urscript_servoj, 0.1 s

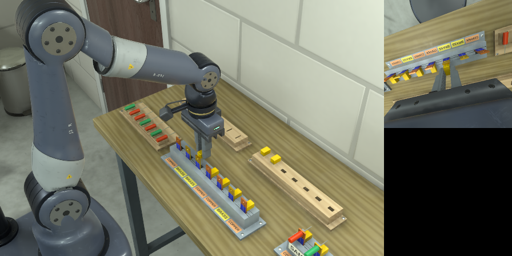R joints 9 16 102 0 62 -4, 412 -55 88, 0 0 -100, 8 100 0, 14. Torso joints 463. Base. Camera -112 -703 827, 47 62 -62, 77 -63 -4
servoj([0.1555, 0.2823, 1.7791, -0.0006, 1.0755, -0.0718])
rq_move(223)
set_torso([0.463])
set_base([0.000, 0.000, 0.0000])

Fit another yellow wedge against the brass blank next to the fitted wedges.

servoj([0.1531, 0.2863, 1.7857, 0.0005, 1.0649, -0.0698])
rq_move(255)
